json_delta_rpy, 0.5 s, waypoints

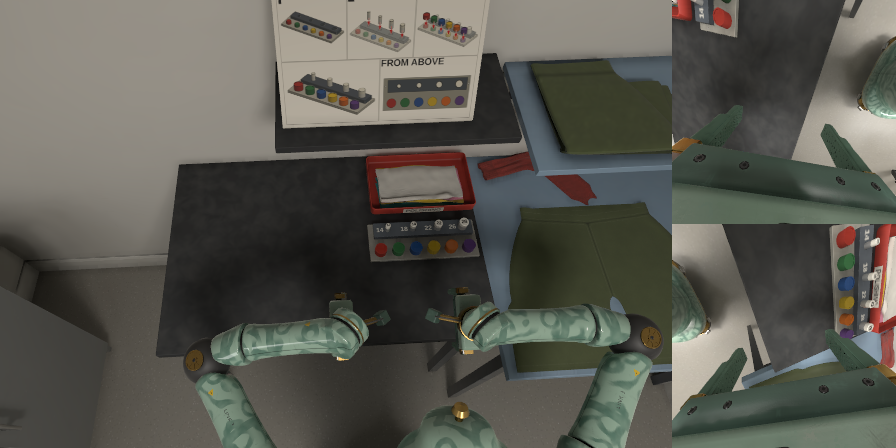R 478 -136 156, 35 0 -94, 94 0 35, 110. L 480 131 157, 34 0 -94, -94 1 -34, 110. Base. Camera 198 161 1197, 46 -3 -89, -6 -100 0

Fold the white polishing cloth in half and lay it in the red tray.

{"done": true}
